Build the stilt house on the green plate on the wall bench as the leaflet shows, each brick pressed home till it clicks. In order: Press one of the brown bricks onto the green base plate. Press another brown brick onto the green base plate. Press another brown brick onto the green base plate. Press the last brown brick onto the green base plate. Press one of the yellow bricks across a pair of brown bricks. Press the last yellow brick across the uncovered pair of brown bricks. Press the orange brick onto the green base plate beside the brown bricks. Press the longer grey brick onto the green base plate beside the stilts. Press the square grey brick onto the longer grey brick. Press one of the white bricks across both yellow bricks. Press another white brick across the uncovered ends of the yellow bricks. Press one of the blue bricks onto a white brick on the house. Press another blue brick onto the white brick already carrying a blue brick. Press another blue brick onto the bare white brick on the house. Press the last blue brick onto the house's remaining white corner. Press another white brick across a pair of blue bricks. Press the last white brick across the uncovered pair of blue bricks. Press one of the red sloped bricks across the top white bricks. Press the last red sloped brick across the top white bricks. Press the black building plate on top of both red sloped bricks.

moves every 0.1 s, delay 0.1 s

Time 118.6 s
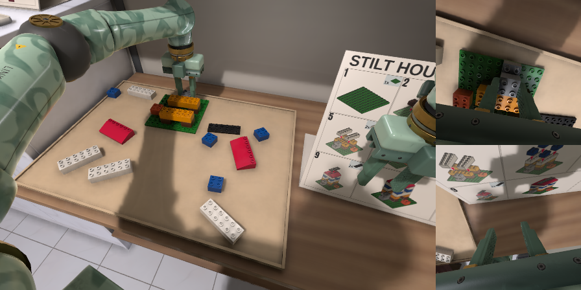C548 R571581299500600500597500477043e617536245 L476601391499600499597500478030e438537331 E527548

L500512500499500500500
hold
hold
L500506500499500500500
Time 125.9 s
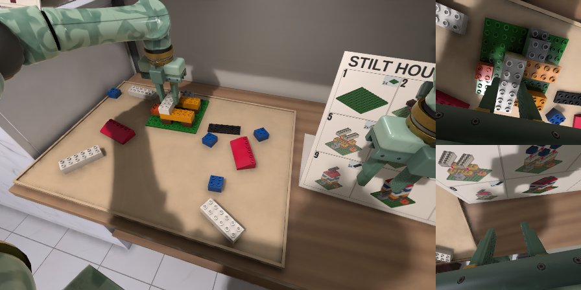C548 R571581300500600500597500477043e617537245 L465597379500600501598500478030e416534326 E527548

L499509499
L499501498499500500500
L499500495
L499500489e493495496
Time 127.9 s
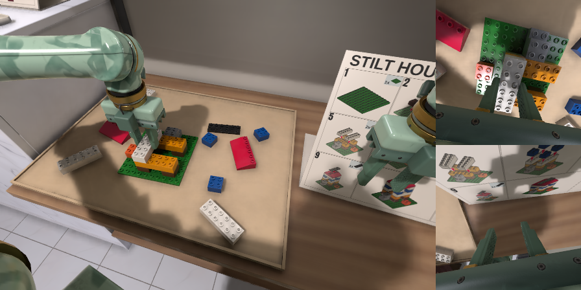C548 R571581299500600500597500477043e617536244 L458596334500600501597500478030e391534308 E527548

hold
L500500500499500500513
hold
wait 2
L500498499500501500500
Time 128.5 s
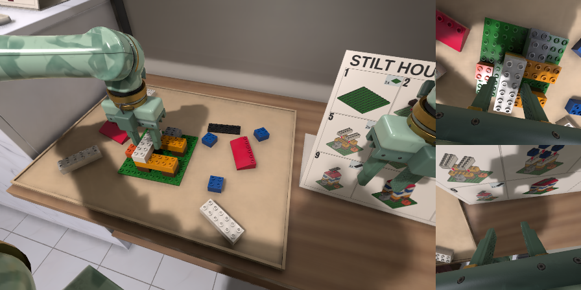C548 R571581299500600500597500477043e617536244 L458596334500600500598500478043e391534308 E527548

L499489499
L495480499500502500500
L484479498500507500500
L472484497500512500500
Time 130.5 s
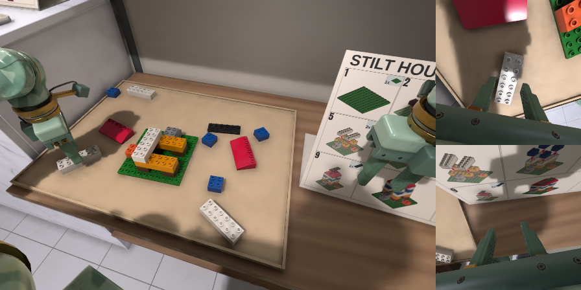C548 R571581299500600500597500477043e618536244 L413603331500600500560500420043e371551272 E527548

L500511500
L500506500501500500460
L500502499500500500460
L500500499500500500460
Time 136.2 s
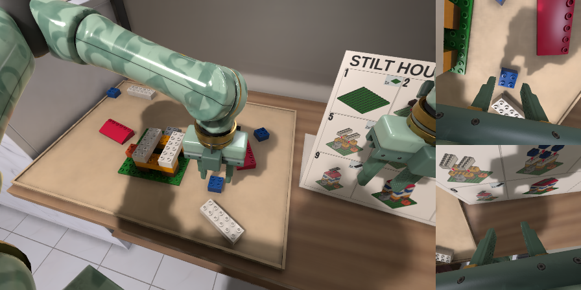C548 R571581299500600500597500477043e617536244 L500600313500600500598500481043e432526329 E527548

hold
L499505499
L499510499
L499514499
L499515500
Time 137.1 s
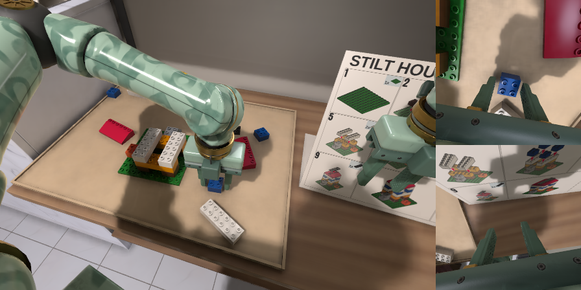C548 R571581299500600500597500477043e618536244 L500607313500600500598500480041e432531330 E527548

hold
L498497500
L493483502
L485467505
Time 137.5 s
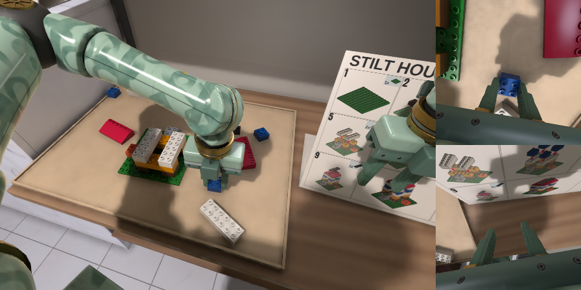C548 R571581299500600500597500477043e617536244 L499606313500600500598500480030e432531329 E527548

L471458509500501500500
L459457513
L453467515500502501500
L454481515
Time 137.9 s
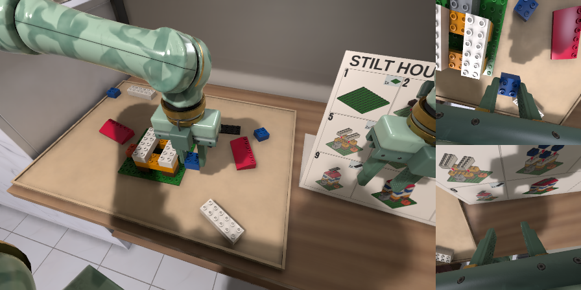C548 R571581299500600500597500477043e618537244 L485589318501600501598499479030e416523324 E527548

L466496511
L479506507
L490506503500501501500
L496502501
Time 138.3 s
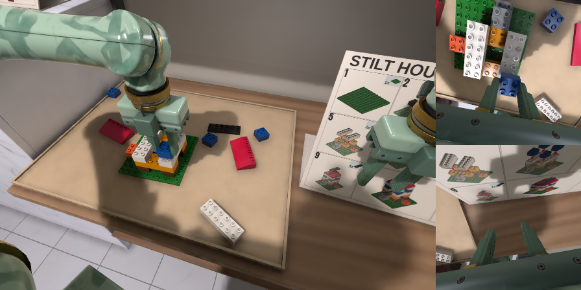C548 R571581299500600500597500477043e618537244 L473588322500600500598500478030e401526316 E527548

hold
L500500499
hold
L499502500
L499505500499500500500
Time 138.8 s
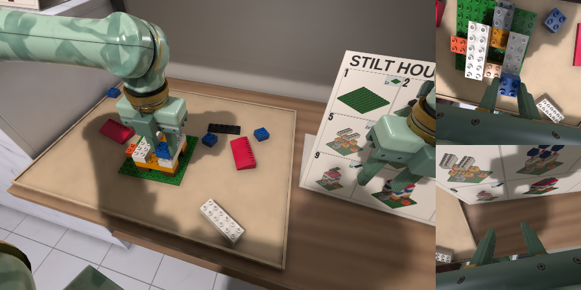C548 R571581299500600500597500477043e617536244 L472588322500600500597500477030e400526315 E527548

L499505500
L500504500
L500505499
L500506499
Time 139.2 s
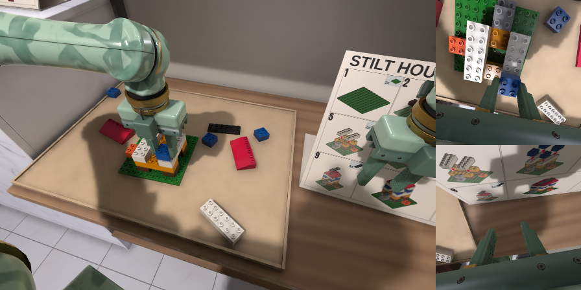C548 R571581299500600500597500477043e617536244 L472590323500600499597500477030e400527316 E527548

L499508499
L499511499499500500500
L499510499
hold
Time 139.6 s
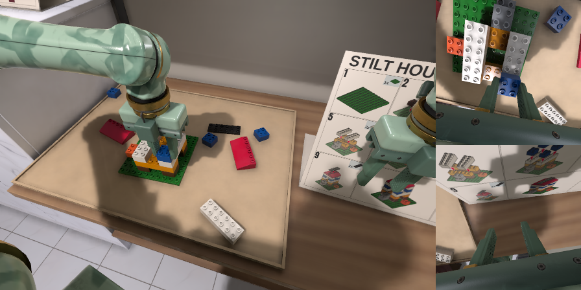C548 R571581300500600500597500477043e617537245 L472592323500600500597500477030e400528316 E527548

hold
L499505499
L499501499500500500513
L500500499
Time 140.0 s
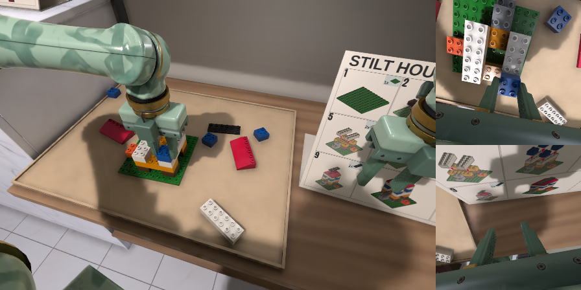C548 R571581299500600500597500477043e617537244 L472592323500600500597500477030e400528316 E527548

L500499499
hold
L500497500
L504485504500502500500
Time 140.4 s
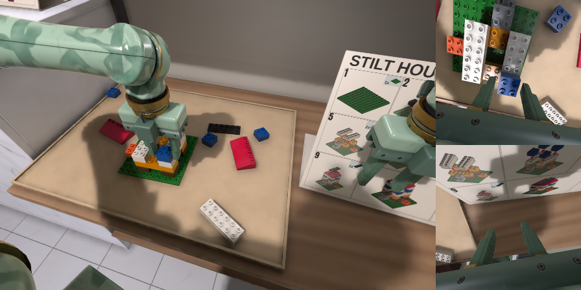C548 R571581299500600500597500477043e617536244 L472591322500600500597500477043e400528316 E527548

L509474509500504500500
L517479518500508500500
L524492527500511500496
L530506533500513500500
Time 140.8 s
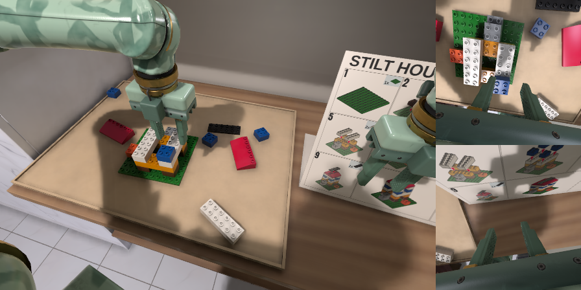C548 R571581299500600500597500477043e618536245 L477584329500600500595500469043e404524318 E527548

L532515535500515500500
L531523534501515500500
L527529530501513499500
L520530521501509499500
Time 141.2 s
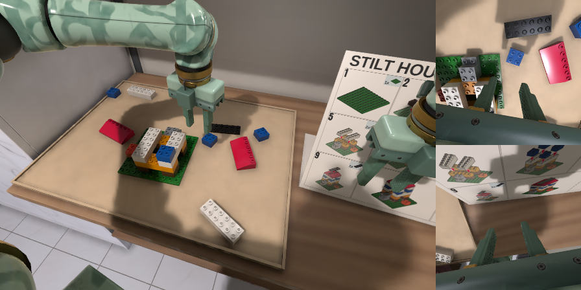C548 R571581299500600500597500477043e617536244 L492593345499600499585500447039e422529327 E527548

L512526513501505499500
L505516506
L501506502501501500500
hold
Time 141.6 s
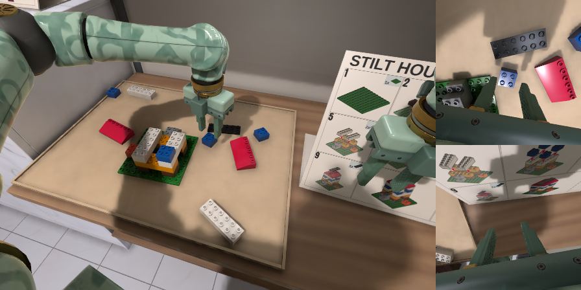C548 R571581299500600500597500477043e617536244 L495600349500600499582500443039e427533329 E527548

hold
L499505499
L498510499
L498514499
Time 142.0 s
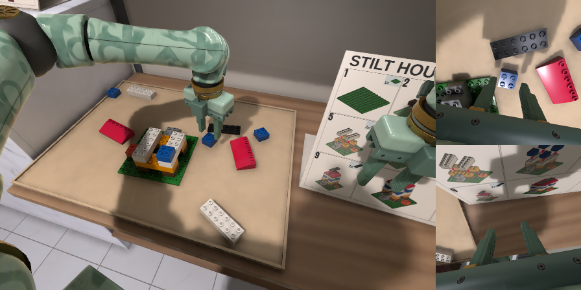C548 R571581299500600500597500477043e617536244 L495602349500600500582500443039e427534329 E527548

L499515500e501505501
L500511500
L500505500500500499461
L500502499
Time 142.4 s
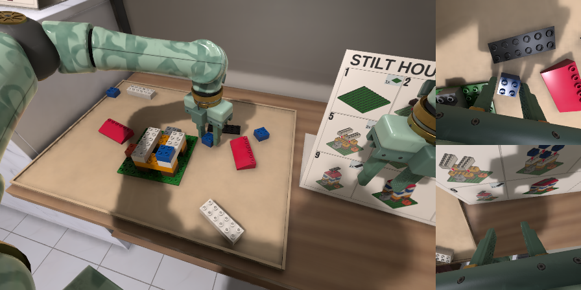C548 R571580299500600500597500477043e617536244 L495607348500600500582500443031e427536329 E527548

hold
hold
L499498499
L498482499500499500500
L495464497500497500500
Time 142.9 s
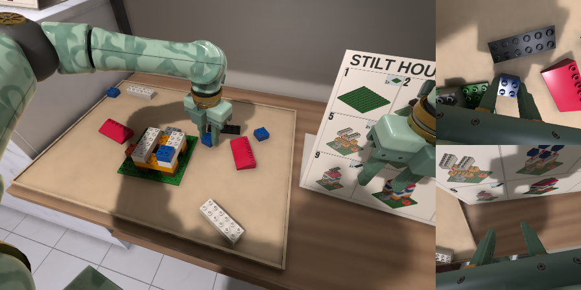C548 R571581299500600500597500477043e617536244 L495606348500600500582500443030e426536329 E527548

L486454491500492500500
L475455486500486500500
L466468481500481500500
L462485479499479501500
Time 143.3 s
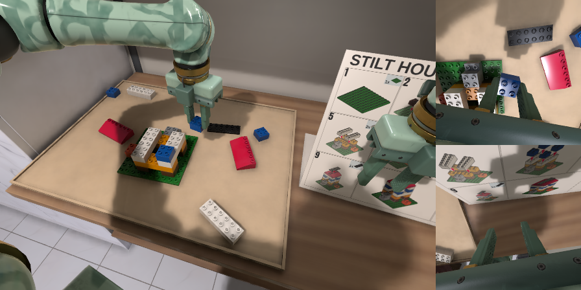C548 R571581299500600500597500477043e617536244 L485587343501600501592499460030e414525323 E527548

L470499483499483501500
L481507489499489501500
L491506495
hold
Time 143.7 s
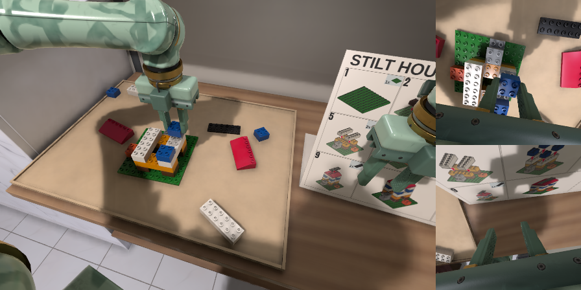C548 R571581299500600500597500477043e618536244 L476588338500600500597500477030e406526319 E527548

L499500499
hold
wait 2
L500502501500499500500
L500504501499499500500
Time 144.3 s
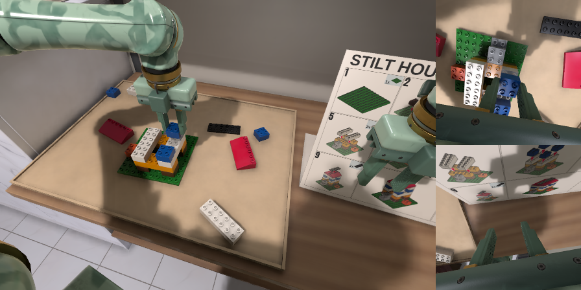C548 R571581299500600500597500477043e617536244 L476588338500600500597500477030e406526319 E527548

L500505501
L499504500
L499504499
L500505499
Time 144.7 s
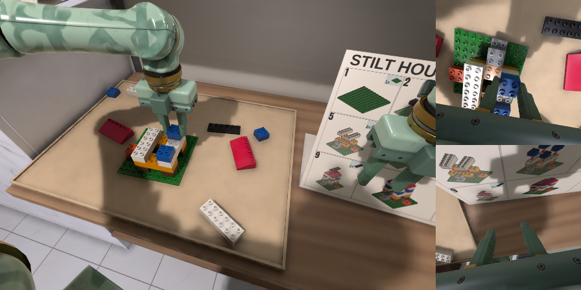C548 R571581299500600500597500477043e617536244 L475590338500600499597500478030e406527319 E527548

L500508499
L500510499499500500500
L500508499
hold
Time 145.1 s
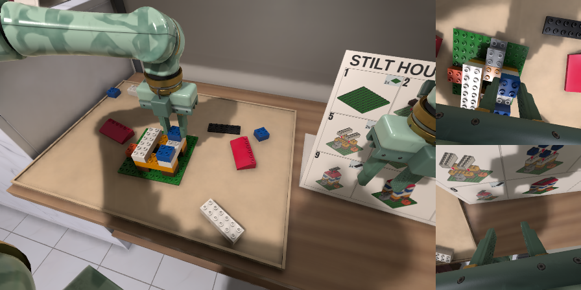C548 R571581299500600500597500477043e618536245 L476591339500600500597500478030e406528320 E527548

hold
L500504499
L500500500500500500513
hold
hold
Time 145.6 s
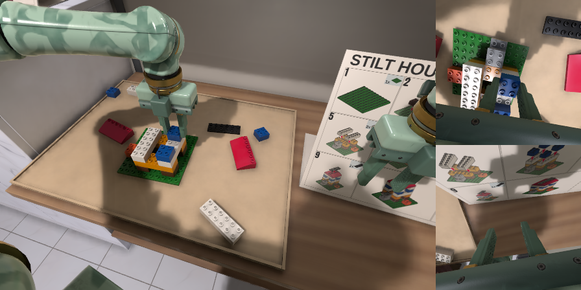C548 R571581299500600500597500477043e617536244 L475591338500600500597500478042e406528319 E527548

L500499499
L500497499
L501488500500501500500
L505480501500502500500
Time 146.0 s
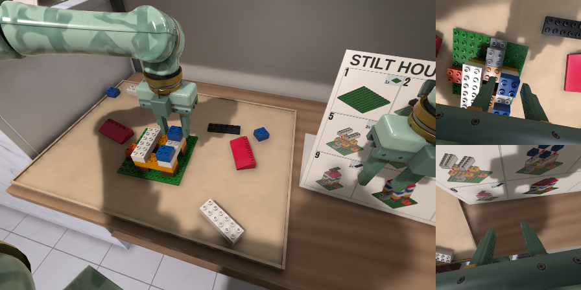C548 R571580299500600500597500477043e617536244 L476590338500600499597500477043e406527319 E527548

L515479503500507500500
L526484507500513500500
L539493510500518500500
L549502513500523500500
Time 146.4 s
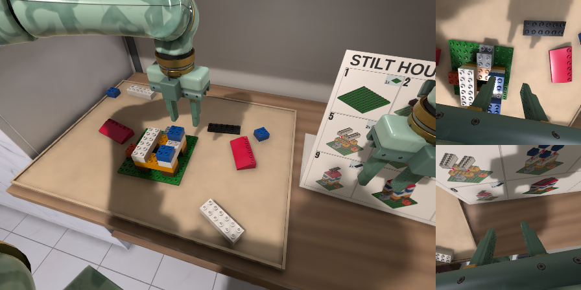C548 R571580299500600500597500477043e618536244 L484583341500600499593500464043e412523322 E527548

L554510514501525500500
L554515514501526499500
L554519514501526499500
L553521515501525499500
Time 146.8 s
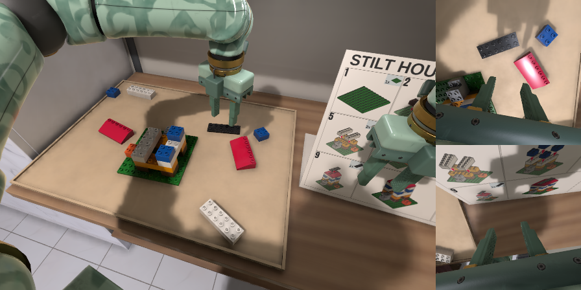C548 R571580299500600500597500477043e617536244 L510589348499600499570500428043e441528330 E527548

L550522513501524499500
L545522512501521499500
L532519509501515499500
L519515505501510499500
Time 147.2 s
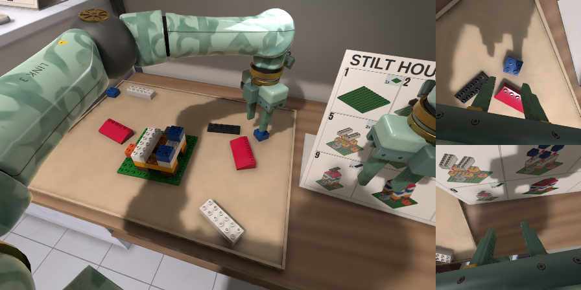C548 R571581299500600500597500477043e617536244 L528597353499600499547499412043e458535330 E527548

L508508503
L502502501
hold
hold
